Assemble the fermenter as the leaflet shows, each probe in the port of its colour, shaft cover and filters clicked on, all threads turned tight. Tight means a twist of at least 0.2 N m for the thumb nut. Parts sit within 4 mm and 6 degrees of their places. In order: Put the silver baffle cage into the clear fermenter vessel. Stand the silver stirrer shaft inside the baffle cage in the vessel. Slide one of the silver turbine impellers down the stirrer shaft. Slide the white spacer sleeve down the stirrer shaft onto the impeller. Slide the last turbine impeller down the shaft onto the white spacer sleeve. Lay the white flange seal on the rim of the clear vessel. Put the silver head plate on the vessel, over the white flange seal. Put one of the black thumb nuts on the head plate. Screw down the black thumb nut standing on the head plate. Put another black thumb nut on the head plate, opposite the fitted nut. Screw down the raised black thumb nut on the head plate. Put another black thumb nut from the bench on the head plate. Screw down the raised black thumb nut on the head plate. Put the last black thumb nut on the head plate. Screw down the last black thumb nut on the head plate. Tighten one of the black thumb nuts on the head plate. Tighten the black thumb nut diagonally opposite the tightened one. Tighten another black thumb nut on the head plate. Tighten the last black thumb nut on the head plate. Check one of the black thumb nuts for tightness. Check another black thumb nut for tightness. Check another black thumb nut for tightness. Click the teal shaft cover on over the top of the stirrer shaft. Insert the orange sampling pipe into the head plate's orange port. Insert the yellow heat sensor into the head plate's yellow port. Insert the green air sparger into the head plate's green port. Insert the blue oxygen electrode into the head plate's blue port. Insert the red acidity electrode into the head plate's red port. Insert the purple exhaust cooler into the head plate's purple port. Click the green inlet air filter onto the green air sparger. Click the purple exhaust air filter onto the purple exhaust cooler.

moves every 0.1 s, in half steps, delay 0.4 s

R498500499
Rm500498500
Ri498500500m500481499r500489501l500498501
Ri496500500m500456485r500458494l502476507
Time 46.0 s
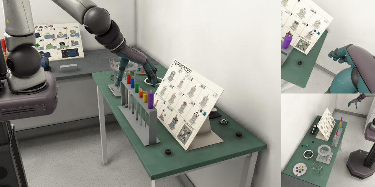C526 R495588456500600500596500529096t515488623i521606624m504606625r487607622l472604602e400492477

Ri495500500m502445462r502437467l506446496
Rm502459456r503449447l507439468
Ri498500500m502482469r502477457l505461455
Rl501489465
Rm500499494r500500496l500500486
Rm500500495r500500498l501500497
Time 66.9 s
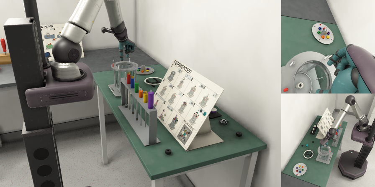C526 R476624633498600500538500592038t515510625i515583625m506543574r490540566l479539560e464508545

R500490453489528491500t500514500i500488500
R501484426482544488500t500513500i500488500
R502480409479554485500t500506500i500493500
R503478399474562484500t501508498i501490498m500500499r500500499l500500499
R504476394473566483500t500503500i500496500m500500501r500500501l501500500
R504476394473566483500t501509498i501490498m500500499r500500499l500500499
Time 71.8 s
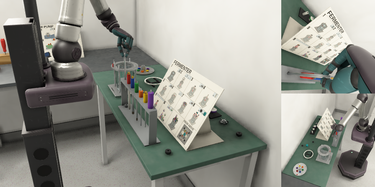C526 R480598574498587450600500495000t515536624i516553626m506544565r491541558l479541553e439495532

R486472649500462500500e536528576
R485474648500462500500
R485474648500462500500
R483474649500462500500
R486478643503462500500
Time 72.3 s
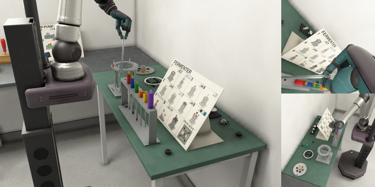C526 R478582591505587450600500509000t515536624i516553626m506545563r490542556l478542551e438495533

R487484632503464500500
R490504598503474500500
R492520560503484500500
R494524529
R498516509500496500500
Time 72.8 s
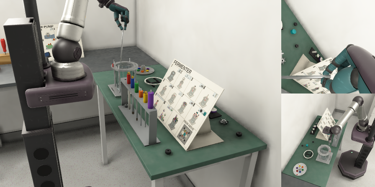C526 R476577620517586452594500534000t515536624i516553626m506545562r490543556l478541551e443502548

hold
R498500499
hold
hold
R497514497509500492500
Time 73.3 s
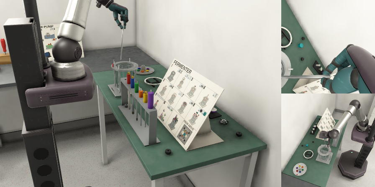C526 R475579633522587455590500544000t515536624i516553626m506545562r490543556l478541551e444507557

R495534496514500486500
R495560496514500486500
R495582496510500490500
R498602496e510526535
R498616496e514536545
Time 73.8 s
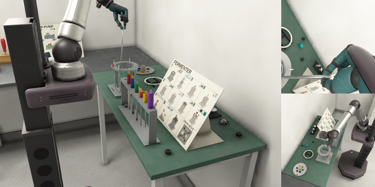C526 R475580634523587456589499545000t515536624i516553626m506545562r490543556l478541551e444507557

R498620496501500498500e516542550
R498616496
R498596496
R498572496
R500542497
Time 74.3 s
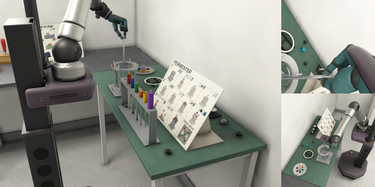C526 R475596634528588462589491545000t515536624i516553626m506545562r490543556l478541551e444509561

hold
hold
hold
hold
R498508496
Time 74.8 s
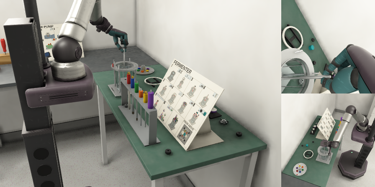C526 R475614634529588462589490545000t515536624i516553626m506545562r490543556l478541551e446516568

R499516494498500499500
R499526494
R500528497
R500530497
R500530497
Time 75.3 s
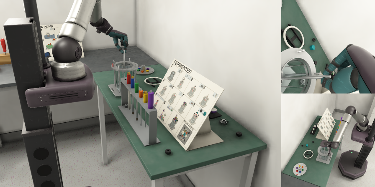C526 R475615634529588462589490545000t515536624i516553626m506545562r490543556l478541551e446517569

R500530497
R497526497
R497520497
hold
hold
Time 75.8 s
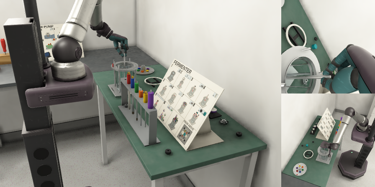C526 R475621634529587461589490545000t515536624i516553626m506545562r490543556l478541551e446519572

hold
Rt502510497i502488496
Rt501503499i501496499
Rt500499500i500501500
Rt500497500i500503500
Rt500495500i499505499
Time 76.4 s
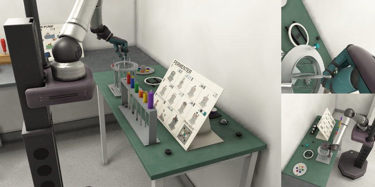C526 R475624634529587461589490545000t514536624i516554626m506545562r490543556l478541551e446521573

R500498497t501488500i499514499m500499505r500498504l500499504
Rt501492500i499511499m500498507l500499503
Rt500497500i499507500m500497506r500498507l501498505
Rt500502500m500500505r500500504l501500503
Rm500500505r500500504l500500503
R500494497i500499500m500501504r500500502l500500503
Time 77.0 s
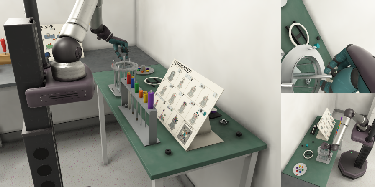C526 R475625634529587461589490545012t515527624i516563625m506545565r490542558l478541553e446521573

R498476496r500500502l500500502
R498458496r500500502
R497448497m500500501l501500501
R497450497r500499501
R498464499
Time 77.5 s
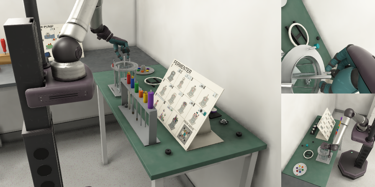C526 R475624634529587461589490545013t515528624i515567625m506543573r490541564l478540558e446521573

Rl500499501
R500490497
hold
hold
hold
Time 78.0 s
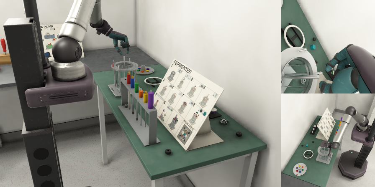C526 R475616634529587461589490545012t515528624i515567625m506543574r490540566l479540559e445517570

hold
Rt500495501i499506501
Rt500484502i499518502
Rt500470501i500528500
Rt501469499i501531497
Rt500475497i501522497
Rt500487497
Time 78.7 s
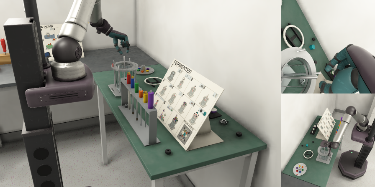C526 R475615634529587461589490545014t515527624i515568626m506543574r490540566l479539560e445517569

hold
hold
B500499500
B500491500
B499476500
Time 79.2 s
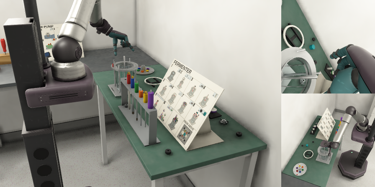C526 R475615634529587461589490545070t515489623i515605624m506543574r490540566l479539560e445517569

B499460500
R502494488501500498500 B499449500
B499446500
B499450500
B499461500
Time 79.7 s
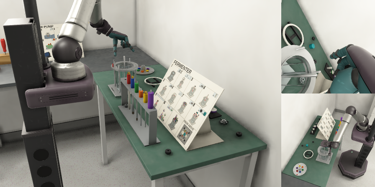C526 R476616631529587461589490545071t515488623i515605624m506543574r490540566l479539560e446517565

B500476500
hold
hold
hold
hold
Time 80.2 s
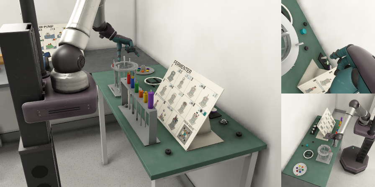C526 R484615604530587461589490545071t515488623i515605624m506543574r490540566l479539560e453517541

hold
hold
hold
hold
hold
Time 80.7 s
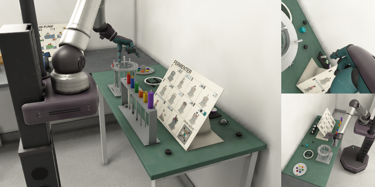C526 R484616604530587461589490545071t515488623i515605624m506543574r490540566l479539560e454517539

R508516496505496504500t500511501i500493501
R521536497509492508500t500516501i500488501
R539566496517486514500t500515499i500488501
R552588496522482521500t500511493i500493498
R561606496527478524500t501511486i500491489
R565614497528476526500t501510485i500489483
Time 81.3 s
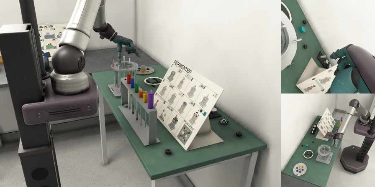C526 R484616603530587461589490545068t515490624i515602625m506543574r490540566l479539560e454517539

R568618496530474527500t500504491i501490484e568538502
R568620496530474527500t500502496i500500499e574548504
R569622495531474528500t500506498i500500504m500500499r500500499l500501499e581558505
R565622494530474527500t500500501i500499499m499500500r500501500e594572499
R558618493527478527500t500502501i501494494m500500499r500500499l500500499
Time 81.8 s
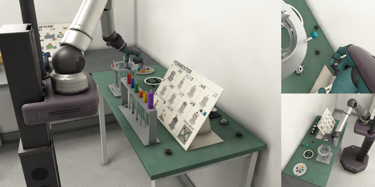C526 R494633604522595477584494554034t516513612i515582616m506543574r490540566l479539560e462519538

R548610493522480523500t500504501i501492494m500500497r500500497l501500497
R532590495517486517500t500507499i501493497r500500497
R520566498t500499498i500502500m500500501r500500502l500500501
R508540499t500497498m500500503r500500502l500500502
Rr500500502
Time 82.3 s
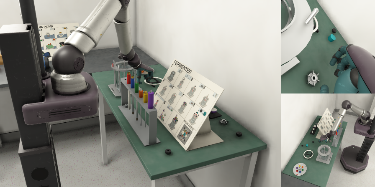C526 R507656605507600497574496567029t516517609i516577609m506543574r490540565l478539559e478531539

Rr500500501l500500501
hold
hold
hold
hold
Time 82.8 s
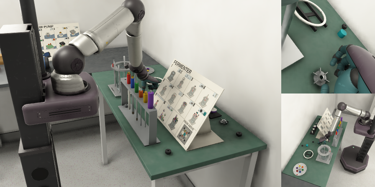C526 R511669605500600505571497571027t516518607i516576608m506543574r490540565l479539559e491542536

hold
R498498499
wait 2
R498512499
R498526499e505524509
R498536499e510534510
R500538500e511538512
R498536499e511536509
R498530499
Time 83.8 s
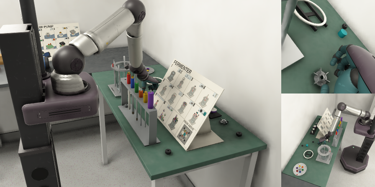C526 R511670605500600505571497571027t516518607i516576608m506543574r490540566l478539560e492543536

R498520499
hold
hold
hold
hold
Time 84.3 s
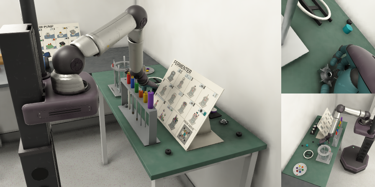C526 R511678605500600505571497571027t516518607i516576608m506543574r490540566l478539560e494550537

hold
R498500496
R498502496
Rt499499500
hold
R498502499
Rt500499500
hold
Rt501498500
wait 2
Rt501504500i500495500
Rt501505500
R498500496i501495500
Ri501495500
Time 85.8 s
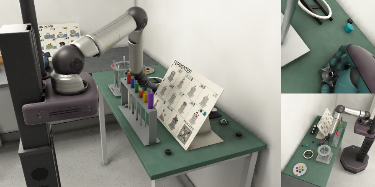C526 R511678605500600505571497571027t516517606i516576608m506543574r490540566l478539560e494551538

Ri501495500
Ri500495500
Rt499497500i500495500
Rt500501500i500499499
R498500499t500504499i500498498m500500498r500500498l501500498
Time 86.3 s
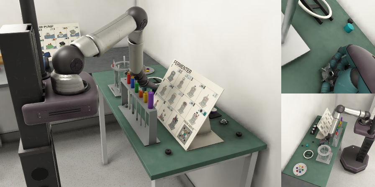C526 R511679605500600505571497571019t517522606i517569608m506543574r490540566l478539560e494551538

Rt501506499m500500497r500500497
Ri501496499m500500497l501500497
Ri501495499m500500497r500500497
Rt500502500m500500497r500500497l500500498
Rm500500497r500500497l500500498
